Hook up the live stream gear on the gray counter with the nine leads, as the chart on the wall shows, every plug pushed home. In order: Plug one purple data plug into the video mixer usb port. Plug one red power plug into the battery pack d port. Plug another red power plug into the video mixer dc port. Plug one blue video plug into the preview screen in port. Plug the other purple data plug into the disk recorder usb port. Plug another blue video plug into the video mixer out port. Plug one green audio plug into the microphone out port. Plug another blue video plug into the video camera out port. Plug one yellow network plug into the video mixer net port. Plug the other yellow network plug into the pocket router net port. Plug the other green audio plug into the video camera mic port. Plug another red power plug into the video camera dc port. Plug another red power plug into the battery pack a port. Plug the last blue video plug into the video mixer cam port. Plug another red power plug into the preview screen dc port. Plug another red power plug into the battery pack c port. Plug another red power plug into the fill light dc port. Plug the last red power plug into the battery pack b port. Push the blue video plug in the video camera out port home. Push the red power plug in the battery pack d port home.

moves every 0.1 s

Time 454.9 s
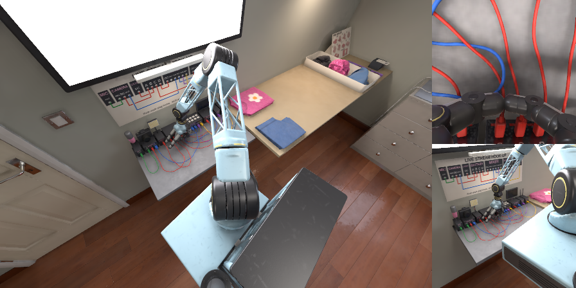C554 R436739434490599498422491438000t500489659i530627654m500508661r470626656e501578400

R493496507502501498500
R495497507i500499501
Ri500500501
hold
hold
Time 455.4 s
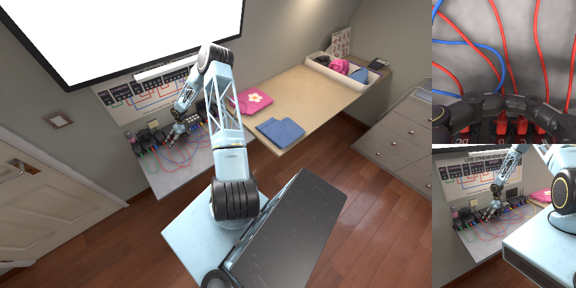C554 R435739435492600500421493439000t500489659i530626655m500508662r470626656e498577399

hold
hold
R494497506
hold
R494497507
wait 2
R493496506
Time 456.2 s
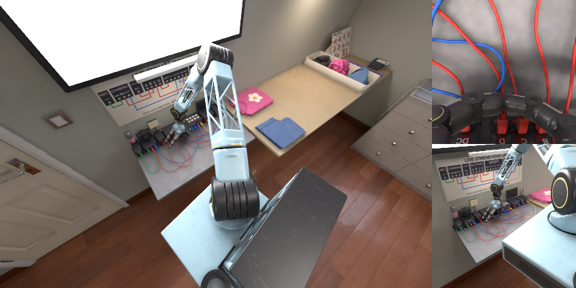C554 R435739435492600500421493439000t500489659i530626655m500507661r470626656e498577399

R493496506
hold
hold
hold
R493497507
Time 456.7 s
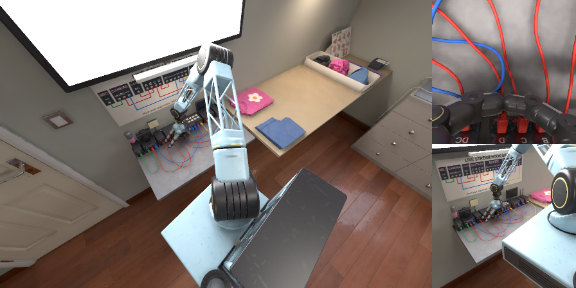C554 R435739435492600500421493439000t500488659i530626655m500507661r470626656e498577399

hold
hold
R494496505
hold
hold
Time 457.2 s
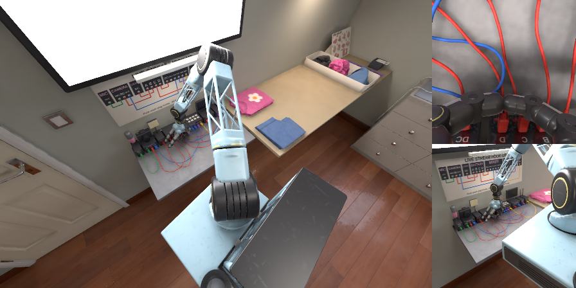C554 R435739436492600500421493439000t500488659i530626655m500507662r470626656e498577399

R497498501499499502500
R500500497499498503500
R502502496497497504500
R502504496497496504500
R501504498497497503500
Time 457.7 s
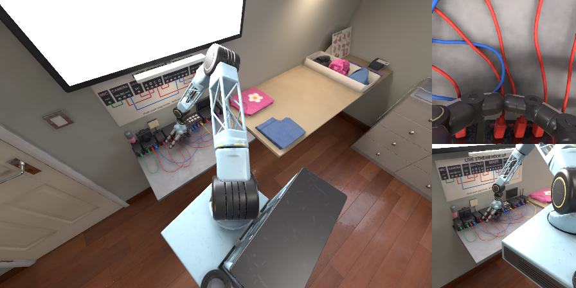C555 R436740434487599496425487435000t500488659i530626655m500507661r470626656e505580401

hold
hold
hold
hold
R501500499t500500498i500498502m500503498r500499501
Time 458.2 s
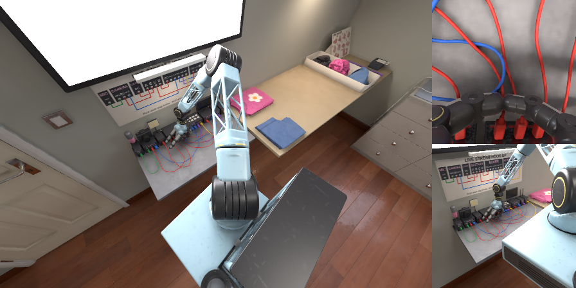C554 R436740434486599495425486435000t500488659i530626655m500507661r470626656e506581401

R501500498t500496498m500507498
R501499498t500491498m500512498
R501499498t500486499m500514499
R502498499t500482499m500512500
R503496498t500480499m500510501
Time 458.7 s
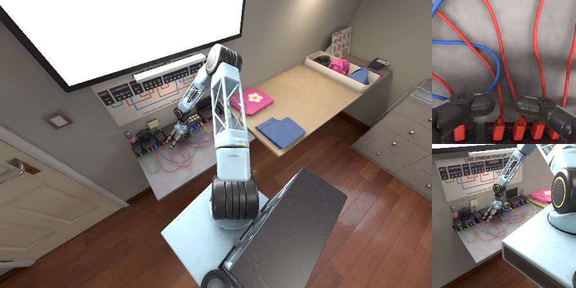C554 R436740433486599495425486435024t500475657i530624657m500523659r470625656e507580401

R503492498t500479500m500509501
R504489497t500483500
R504483496503503498500t500492500
R504479494506506496500t500504501
R501476492509507495500t500508502
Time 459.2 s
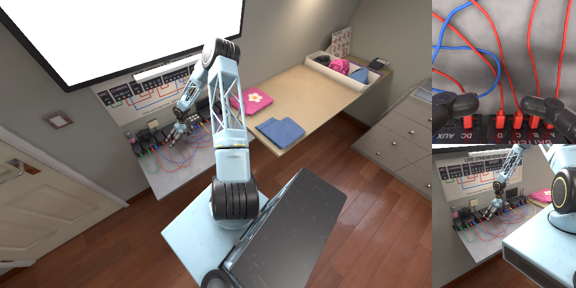C554 R438732431489599501422492439046t500460656i530624657m500530660r470625657e503571397

R501480492509506495500t500508502
R501487496506503496500t500505501
hold
hold
Rt500501500
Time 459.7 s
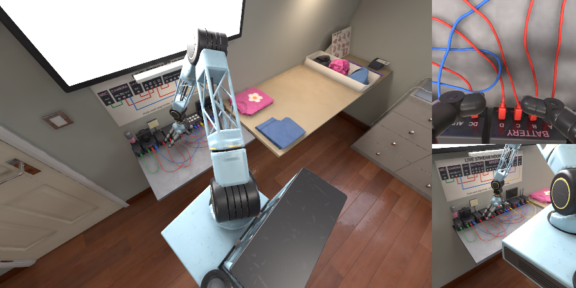C555 R439728429493599508419499441040t500467658i530624657m500530660r470625657e491560389

hold
R505495501t500497500m500504500
R514486504501500500500t500494504m500507504
R524477509502500501500t500490509m500510509
R531471513503500503500t500489514m500511514
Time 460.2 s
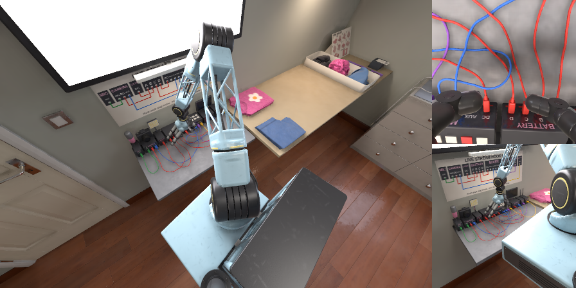C554 R445722432493599510419500441055t500460663i530624657m500539666r470625657e496556388

R535471516504500503500t500489514m500510513
R537472520505500504500t500490510m500510509
R536474521505500504500
R537475523505501504500
R535478523505500503500
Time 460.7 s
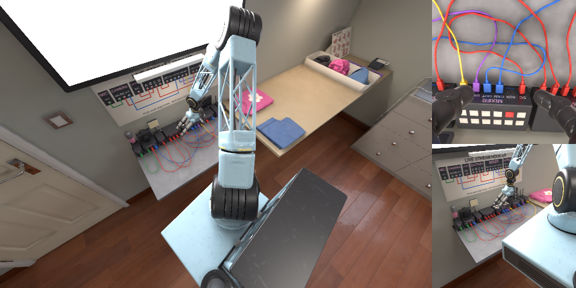C555 R463708442486597519419500442079t500448676i530624657m500550678r470625657e515546382

R531481522504500503500
R526484520503500502500t500500499
R523487517
R515492512
R507497505
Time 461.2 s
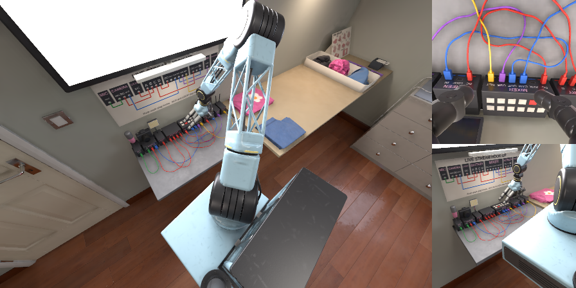C554 R474701451484596522419500441080t500448676i530624657m500551678r470625657e529544379

hold
hold
R499499500
hold
hold
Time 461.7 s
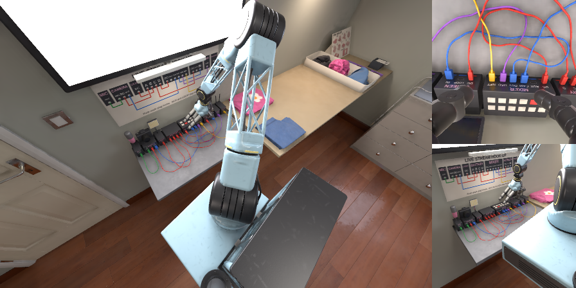C554 R474701451484596522419500441080t500448675i530624657m500551678r470625657e530544379

hold
hold
hold
hold
hold
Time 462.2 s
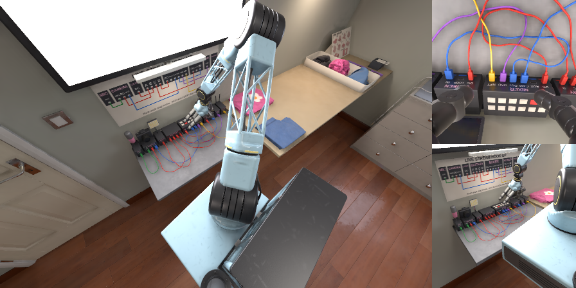C554 R474701451484596522419500441080t500448675i530624657m500551678r470625657e530544379

done
